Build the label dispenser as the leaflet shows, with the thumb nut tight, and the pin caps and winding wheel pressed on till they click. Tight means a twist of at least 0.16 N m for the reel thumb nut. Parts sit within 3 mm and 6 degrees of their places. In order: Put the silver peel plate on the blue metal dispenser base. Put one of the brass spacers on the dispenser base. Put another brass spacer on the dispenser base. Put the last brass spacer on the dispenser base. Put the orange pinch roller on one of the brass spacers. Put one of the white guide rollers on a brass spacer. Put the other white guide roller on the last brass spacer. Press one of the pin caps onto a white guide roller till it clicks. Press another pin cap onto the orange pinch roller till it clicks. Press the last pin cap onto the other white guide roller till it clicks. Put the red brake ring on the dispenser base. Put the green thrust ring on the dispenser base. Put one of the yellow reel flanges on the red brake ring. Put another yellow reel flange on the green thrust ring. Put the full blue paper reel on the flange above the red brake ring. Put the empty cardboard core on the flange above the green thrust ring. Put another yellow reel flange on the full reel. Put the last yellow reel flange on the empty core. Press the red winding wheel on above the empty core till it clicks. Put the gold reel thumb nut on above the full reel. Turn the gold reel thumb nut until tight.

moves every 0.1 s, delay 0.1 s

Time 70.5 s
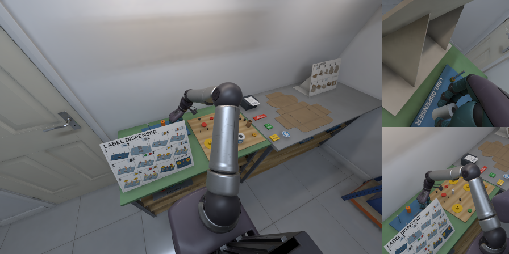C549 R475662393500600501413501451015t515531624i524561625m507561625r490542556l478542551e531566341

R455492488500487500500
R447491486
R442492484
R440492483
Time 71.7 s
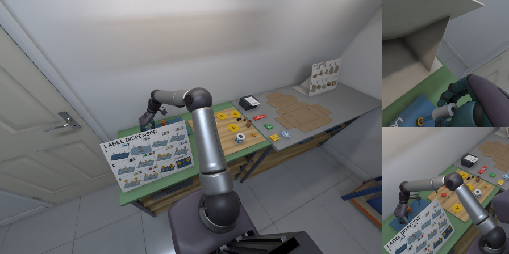C549 R434659382500600500423500436015t515531624i524561625m507561625r490543556l478542551e508572343

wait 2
R502499500
hold
R502499500
R502499500
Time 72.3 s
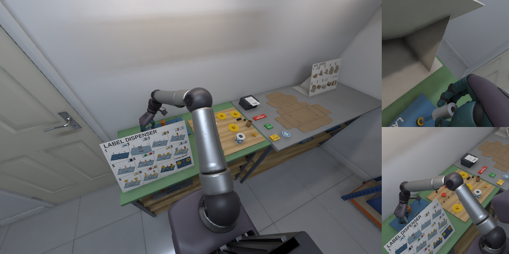C549 R434659382500600500423500436015t515531624i524561625m507561625r490543556l478542551e508572343

hold
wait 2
R501513498501500500500
R501527498t501508498m499494498
R501539498501500500500
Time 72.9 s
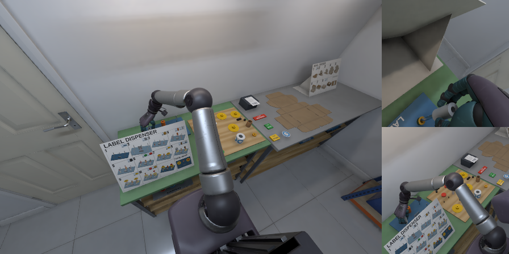C549 R435662382500600501423501436015t515531624i524561625m507561625r490543556l478542551e508572344

R501541499
R501537499
R501528499
R501516499
